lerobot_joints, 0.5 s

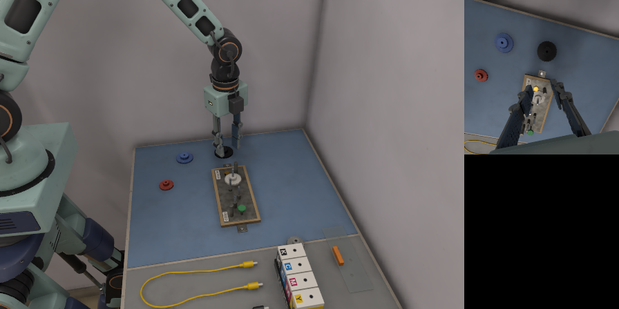R joints -33 38 -14 106 14 37 70, 478 183 916, 1 0 -100, 86 52 1, 42. Torso joints 412. Camera 411 -572 1515, 8 76 -64, 99 -12 -2
{"j1.pos": -33.0, "j2.pos": 37.7, "j3.pos": -13.8, "j4.pos": 106.0, "j5.pos": 14.0, "j6.pos": 37.5, "j7.pos": 69.8, "grip.pos": 31, "t1.pos": 412.5}

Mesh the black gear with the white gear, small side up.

{"j1.pos": -33.6, "j2.pos": 39.0, "j3.pos": -8.5, "j4.pos": 102.9, "j5.pos": 8.6, "j6.pos": 38.5, "j7.pos": 57.4, "grip.pos": 31, "t1.pos": 412.5}
